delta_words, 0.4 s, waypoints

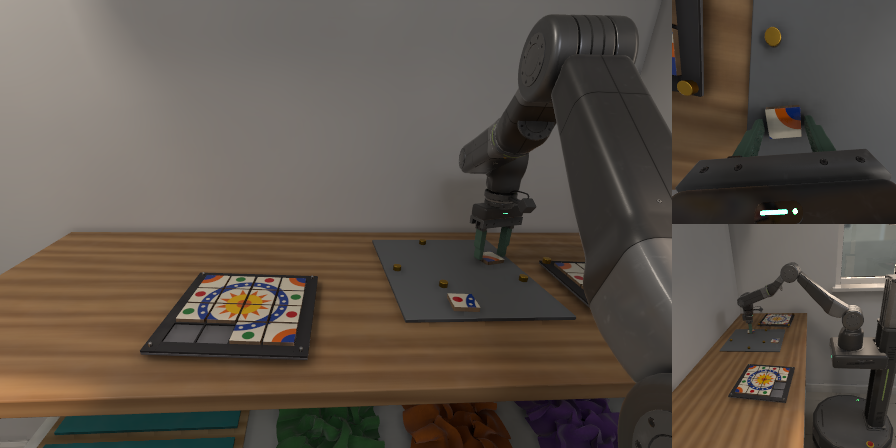R 382 359 813, 1 100 0, -95 0 -32, 57. Base. Camera 387, 1 34 94, 100 -3 0

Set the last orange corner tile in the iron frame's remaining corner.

R down 3 tipaway 0 close 19
